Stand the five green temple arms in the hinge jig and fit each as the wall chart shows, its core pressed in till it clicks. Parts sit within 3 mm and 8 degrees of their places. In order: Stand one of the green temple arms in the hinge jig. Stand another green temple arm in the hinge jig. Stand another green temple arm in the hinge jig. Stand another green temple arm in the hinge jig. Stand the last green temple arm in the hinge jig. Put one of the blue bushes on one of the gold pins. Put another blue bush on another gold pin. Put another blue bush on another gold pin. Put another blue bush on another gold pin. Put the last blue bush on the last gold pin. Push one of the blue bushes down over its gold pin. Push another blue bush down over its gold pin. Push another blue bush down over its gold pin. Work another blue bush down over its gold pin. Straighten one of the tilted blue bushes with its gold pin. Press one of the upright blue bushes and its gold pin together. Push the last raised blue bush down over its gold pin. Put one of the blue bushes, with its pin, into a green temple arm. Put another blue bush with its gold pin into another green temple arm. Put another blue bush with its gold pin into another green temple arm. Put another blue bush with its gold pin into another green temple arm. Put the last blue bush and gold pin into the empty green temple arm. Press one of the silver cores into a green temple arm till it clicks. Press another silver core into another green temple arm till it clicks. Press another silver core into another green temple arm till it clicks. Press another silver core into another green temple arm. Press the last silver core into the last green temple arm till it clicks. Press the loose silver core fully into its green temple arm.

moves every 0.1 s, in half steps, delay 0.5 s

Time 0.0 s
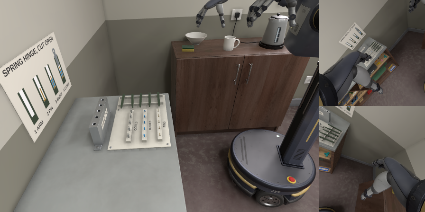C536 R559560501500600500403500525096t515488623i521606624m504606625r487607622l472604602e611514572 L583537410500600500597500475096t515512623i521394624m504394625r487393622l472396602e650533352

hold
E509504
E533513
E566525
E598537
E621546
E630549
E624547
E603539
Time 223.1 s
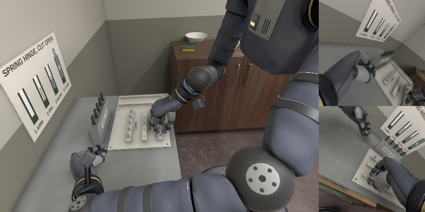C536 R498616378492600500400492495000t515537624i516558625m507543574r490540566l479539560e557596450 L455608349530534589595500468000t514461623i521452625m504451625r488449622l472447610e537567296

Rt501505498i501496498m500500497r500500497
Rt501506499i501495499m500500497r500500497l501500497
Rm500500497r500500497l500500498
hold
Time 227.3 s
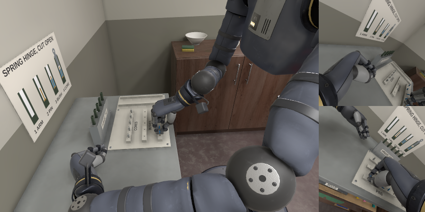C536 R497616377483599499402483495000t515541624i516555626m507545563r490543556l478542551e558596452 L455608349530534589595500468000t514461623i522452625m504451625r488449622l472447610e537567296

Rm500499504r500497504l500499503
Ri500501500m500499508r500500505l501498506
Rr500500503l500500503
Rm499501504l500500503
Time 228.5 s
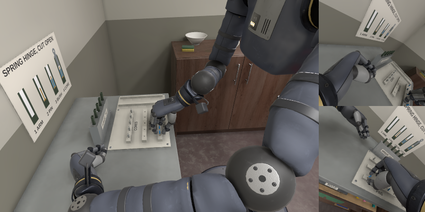C536 R497616377483599499402483495003t514534624i516561626m506544574r490541564l478540558e558596452 L455608349530534589595500468000t514461623i522452625m504451625r488449622l472447610e537567296

R494492576e506496570
R495496588e514490581
R493498593e517486587
R493500589e517482585
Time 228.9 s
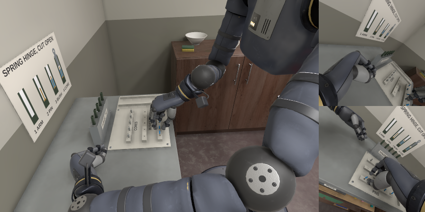C536 R497611381483599499402483495004t514534624i516561626m506544574r490541565l479539559e557596454 L455608349530534589595500468000t514461623i522452625m504451625r488449622l472447610e537567296

R494500572e516480571
R497502554e513482555
R498502534
R499502518
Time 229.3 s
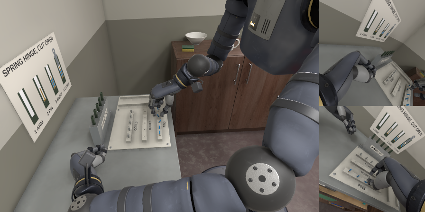C536 R496610399483599499402483494004t514534624i516561626m506544574r490540566l478539560e559594471 L455608349530534589595500468000t514461623i522452625m504451625r488449622l472447610e537567296

hold
hold
hold
hold
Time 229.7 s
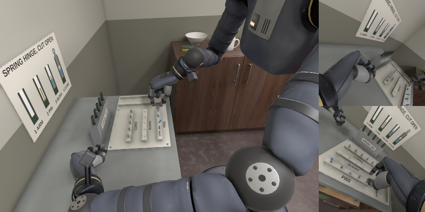C536 R495610412483599499402483495004t514534624i516561626m506544574r490540566l478539560e562590484 L455608349530534589595500468000t514461623i522452625m504451625r488449622l472447610e537567296

Li500497500
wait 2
R500504500
R500510500
R500516500
R500518502
R500516502
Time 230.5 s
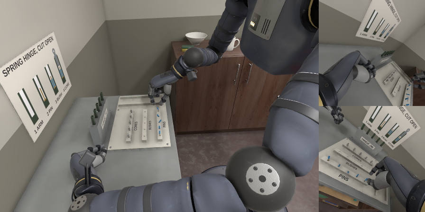C536 R495611412483599499402483495004t514534624i516561626m506544574r490540566l478539560e562590484 L455608349530534589595500468000t514461623i521452625m504451625r488449622l472447610e537567296

R500514500
R500512500
hold
R502502500
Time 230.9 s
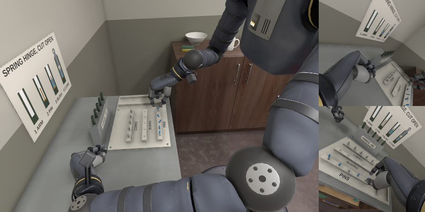C536 R494614413483599499402483495004t514534624i516561626m506544574r490540566l478539560e563590485 L455608349530534589595500468000t514461623i521452625m504451625r488449622l472447610e537567296

hold
R500500500
hold
hold
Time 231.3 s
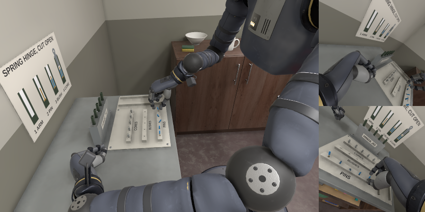C536 R494616413483599499402483495004t514534624i516561626m506544574r490540566l478539560e564590485 L455608349530534589595500468000t514461623i521452625m504451625r488449622l472447610e537567296

R502500500
R504500500t501504500i501494500
hold
Rt501504500i501493499
Rt500504500i500494499
Rt500501500i500497500
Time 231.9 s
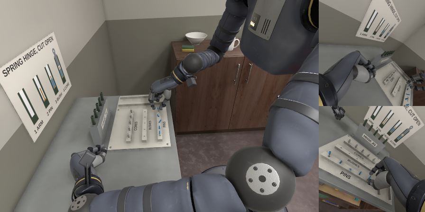C536 R495616413483599499402483495004t514534624i516561626m506544574r490540566l478539560e564590485 L455608349530534589595500468000t514461623i521452625m504451625r488449622l472447610e537567296

Rt500505498i501494498m500500499r500500499l501501498
Rt501507497i502492497m500500497r500500497l501500497
Rt501509497i501493497l501500497
Rt501507498i500495498m500500497r500500497l501500497
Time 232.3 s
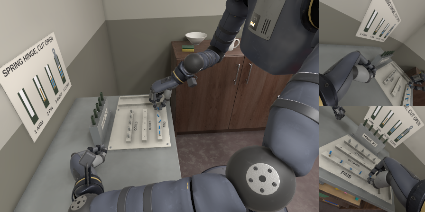C536 R495616412483599499402483495000t515537625i516554626m506544574r490540566l478539560e565590485 L455608349530534589595500468000t514461623i521452625m504451625r488449622l472447610e537567296

Rt501505499i500497499m500500497r500500497
Rt500502500i500497500m500500497r500501498l500501498
hold
hold
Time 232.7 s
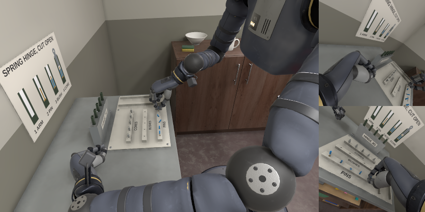C536 R495616412483599499402483495000t515538624i517551625m506544571r490540563l479539557e565590485 L455608349530534589595500468000t514461623i521451625m504451625r488449622l472447610e537567296

Rt501505499i501495498
Ri501495498r500501499
Rt501506498i501494498m500500499l500500499
Rt501505499i501496499r500501499
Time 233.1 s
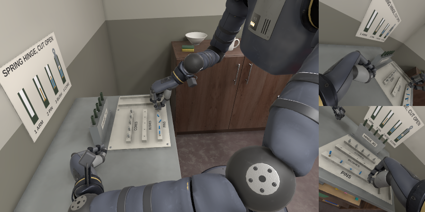C536 R495616412483599499402483495000t515539624i517551625m506544568r490541561l479540555e565590485 L455608349530534589595500468000t514461623i521451625m504451625r488449622l472447610e537567296

Rt501504499
R502496500
R502492500m500500501r500499501l500500501
R500482502
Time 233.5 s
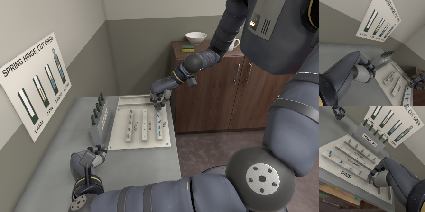C536 R495616412483599499402483495000t515540624i517551625m506544568r490541560l479540554e565590485 L455608349530534589595500468000t514461623i521451625m504451625r488449622l472447610e537567296

R498472504
R500472506
R500476504
R500484504
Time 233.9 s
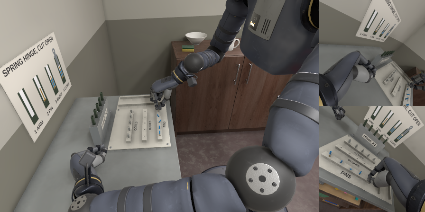C536 R495615412483599499402483495000t515540624i517551625m506544567r490542560l478540554e565590485 L455608349530534589595500468000t514461623i521451625m504451625r488449622l472447610e537567296

hold
R500500500
Ri500497498
Rt500503498i500497499
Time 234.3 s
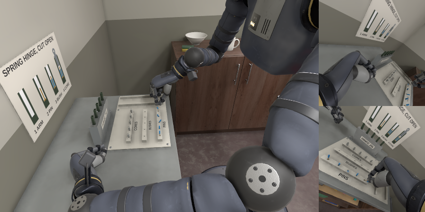C536 R495610413483599499402483495000t515540624i517551625m506544568r490541560l478540555e563590485 L455608349530534589595500468000t514461623i521451625m504451625r488449622l472447610e537567296

Rt500500499i500502500
Rt500486502i499518503m500500502
Rt500472503i498535502m500500504r500500502l501500501
Rt501456500i499544499m500500505r500499504l501499502
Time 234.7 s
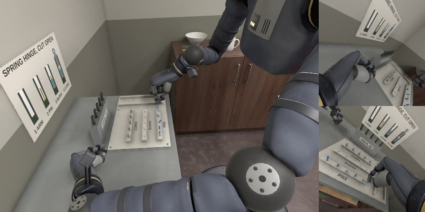C536 R495609414483599499402483495000t515540624i517551625m506544568r490541560l478540555e563590485 L455608349530534589595500468000t514461623i521451625m504451625r488449622l472447610e537567296

Rt501463497i500534496m500500502r500499505l501498503
Ri500521495m500500503r500499503l500499503
Rt500489497m500500502r500500502
hold
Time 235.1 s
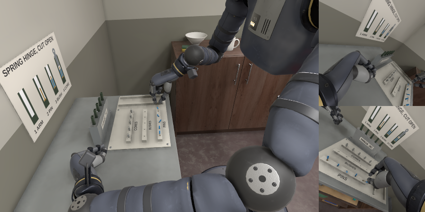C536 R495609414483599499402483495016t515526626i516570628m506544570r490541561l478540555e563590485 L455608349530534589595500468000t514461623i521451625m504451625r488449622l472447610e537567296

Ri500501500l500501501
Rt500514501i500484502 Li500498500
Rt500517500i500481498
Rt500515497i500485496
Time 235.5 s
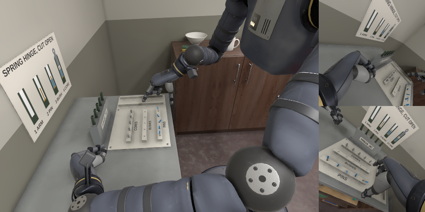C536 R495609414483599499402483495071t515488623i515606623m506544574r490540566l479539559e563590485 L455608349530534589595500468000t514461623i521451625m504451625r488449622l472447610e537567296

R500502502498500498500t500511490i500488485
Rt501512484i501489485
R498502502498500498500t500511487i501490490
R498502502496500498500t500512493i501490497
